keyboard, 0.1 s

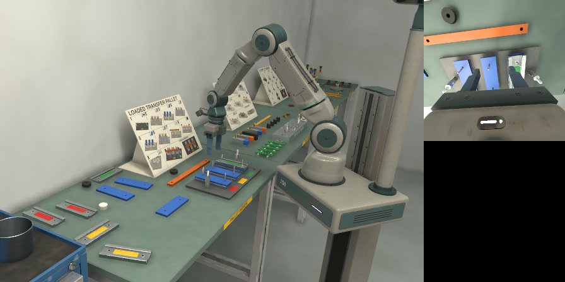R 46 578 1550, 0 100 1, 49 -1 87, 66. Base. Camera 691, 2 33 94, 100 -7 0

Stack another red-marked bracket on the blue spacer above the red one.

> a21 r2 s13 e1
